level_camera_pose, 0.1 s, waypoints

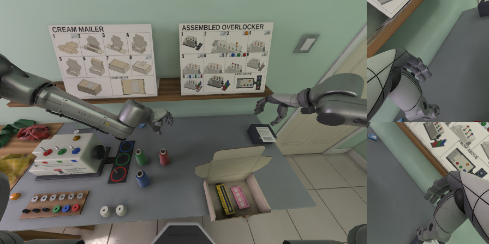R 361 396 411, -4 100 6, -47 -7 88, 60, tips 12 13 134, 25 89 135, 7 89 136, -11 90 131. L -93 492 434, 5 100 8, -52 9 -85, 59, tips 13 -13 134, 25 -89 135, 7 -89 135, -11 -90 131. Base. Head 0 46. Camera 1449, 0 72 69, 100 0 0
R590599353496600506453493588060t500500500i500500500m500500500r500500500 L477623358505600508448509415059t500500500i500500500m500500500r500500500 B500500500 E500500

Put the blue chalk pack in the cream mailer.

L461638370505599511452512413059i499500500m500501500r500501500 E501500
